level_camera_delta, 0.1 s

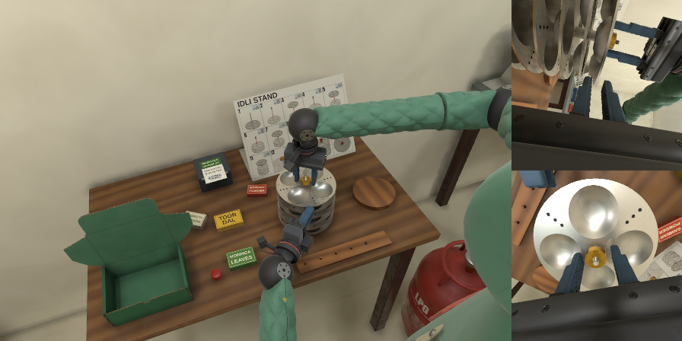R 78 806 757, 2 100 2, -94 1 34, 40. L 78 829 646, 49 1 87, 0 -100 1, 16. Base. Camera 991, -6 71 71, 100 9 0

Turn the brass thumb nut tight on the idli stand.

R500500500497490501500 L500500500 B500500500
